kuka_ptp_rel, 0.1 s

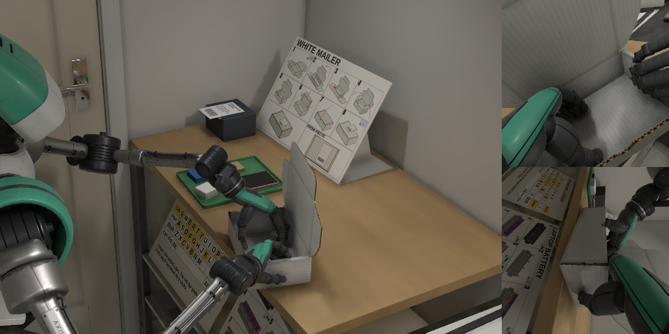R joints 23 51 -11 114 71 -42 -73, 592 -224 851, 77 -2 -64, 17 97 17, 5, tips 15 45 123, 21 64 124, 4 66 124, -11 69 121, -27 70 109. L joints 74 16 -61 84 45 -65 45, 614 -82 842, -5 -28 -96, -95 32 -5, 67, tips 15 -6 124, 21 -87 125, 4 -88 125, -12 -88 122, -27 -90 109. Torso joints 166. Base. Camera -12 -1390 1834, 36 80 -48, 92 -40 2

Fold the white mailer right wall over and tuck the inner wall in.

R: PTP_REL {A1 0.09, A2 -0.05, A3 -0.05, A4 -0.27, A5 0.23, A6 0.02, A7 -0.26}
R: GRIP(0.0)
R: SET_thumb({thumb_x 1.1, thumb_y -0.1, thumb_z 0.4})
R: SET_little({little_x 0.6, little_y -1.0, little_z -0.9})
L: PTP_REL {A1 0.06, A2 -0.20, A3 -0.05, A4 -0.36, A5 0.02, A6 0.06, A7 -0.10}
L: GRIP(66.7)
SET_base({forward 1.2, left -1.2, turn_left -0.01})
